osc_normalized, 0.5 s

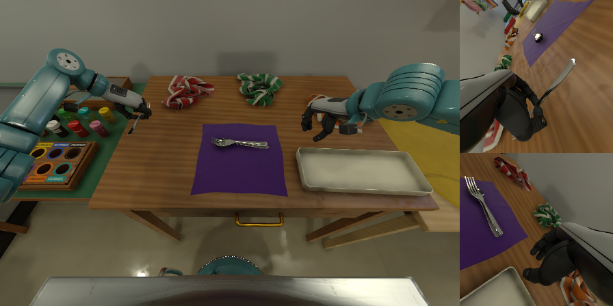R 493 -234 927, 0 0 -100, 94 34 0, 28, tips 15 25 124, 21 68 125, 4 68 125. L 606 312 871, 14 2 -99, -12 99 0, 0, tips 17 -36 105, 19 -53 107, 6 -45 63. Base. Head 0 55. Camera 165 0 1291, 57 0 -82, 0 -100 0

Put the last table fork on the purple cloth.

[0.000, 0.000, 0.000, 0.000, 0.000, 0.000, 0.43, 0.000, 0.000, 0.000, 0.000, 0.000, 0.000, 0.000, 0.000, 0.000, -0.123, -0.338, 0.091, 0.001, 0.000, 0.399, 1.00, 0.000, 0.000, 0.000, 0.000, 0.000, 0.000, 0.000, 0.000, 0.000, 0.000, 0.000, 0.000, 0.000, 0.000]
